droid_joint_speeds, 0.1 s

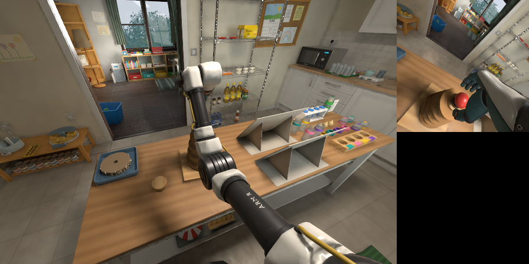R joints 64 -1 77 -4 -103 4, 647 -237 376, 0 1 -100, 100 -10 0, 58, tips 14 10 124, 21 83 125, 4 83 125, -12 83 121, -27 86 110. Torso joints 389. Base. Head -20 36. Camera 83 -34 706, 75 -28 -60, -34 -94 0

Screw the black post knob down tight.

[-0.02, -0.33, 0.15, -0.43, -0.15, 0.17, 0.35, 0.000, 0.000, 0.000, -0.001, 0.014, 0.000, 0.003, 0.012, 0.000, 0.000, 0.019, 0.000, -0.001, 0.014, -0.005, 0.000, 0.000, 0.000, 0.00, 0.00, 0.00]
